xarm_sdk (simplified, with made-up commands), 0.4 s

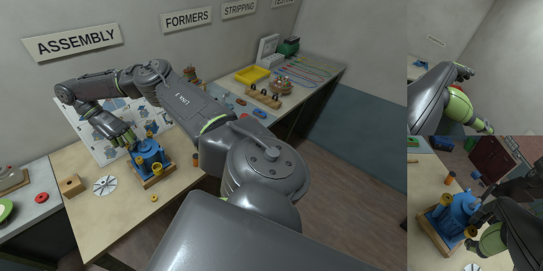R 479 -337 963, -8 0 -100, -100 -1 8, 26, tips 15 26 124, 24 68 126, 6 67 125, -10 40 66, -22 39 59. L 434 336 1411, 95 -26 -16, -30 -91 -29, 96, tips 15 12 123, 21 -106 124, 4 -106 125, -13 -107 122, -28 -104 102. Base. Head -65 45. Camera 57 -73 1431, 30 -64 -71, -91 -43 0
right.set_servo_cartesian([479.5, -337.3, 963.5, 175.4, 0.3, -89.7])
right.set_gripper_position(233)
right.move_thumb(14.7, 25.9, 124.5)
right.move_index(23.6, 67.7, 125.8)
right.move_middle(5.9, 66.8, 124.9)
right.move_ring(-10.1, 40.1, 65.8)
right.move_little(-21.6, 39.3, 59.2)
left.set_servo_cartesian([433.6, 335.7, 1411.0, -118.6, -70.7, -78.3])
left.set_gripper_position(850)
left.move_thumb(15.0, 12.0, 123.1)
left.move_index(21.1, -105.6, 124.2)
left.move_middle(4.0, -106.2, 125.3)
left.move_ring(-12.6, -106.9, 121.5)
left.move_little(-28.2, -104.4, 102.2)
base.move(0.0, 0.0, 0.0)
head.move(-64.8, 45.4)

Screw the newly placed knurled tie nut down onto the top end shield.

right.set_servo_cartesian([479.4, -337.7, 963.8, 175.3, 0.3, -92.3])
right.set_gripper_position(43)
right.move_thumb(14.7, 31.9, 124.5)
right.move_index(23.6, 60.7, 125.8)
right.move_middle(5.9, 62.8, 125.9)
right.move_ring(-10.1, 40.3, 65.4)
right.move_little(-21.4, 39.4, 59.1)
left.set_servo_cartesian([433.6, 335.8, 1411.0, -118.4, -70.7, -78.4])
base.move(-0.1, -0.1, 0.0)
